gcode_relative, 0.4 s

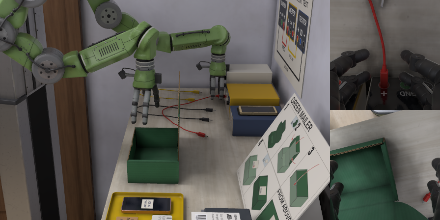R 382 -76 137, 0 0 -100, 0 100 0, 126, tips 18 -74 147, 18 74 147, -18 74 147, -18 -74 147. L 546 421 33, -1 0 -100, -21 98 0, 42, tips 18 29 146, 18 -30 146, -18 -30 146, -18 30 147. Base. Camera 788 -1403 719, -23 89 -38, 97 25 0

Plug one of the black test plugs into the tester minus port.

T2 G91 G1 X-4.8 Y-19.7 Z21.4 A0.1 B-0.5 C-1.3 S42.5
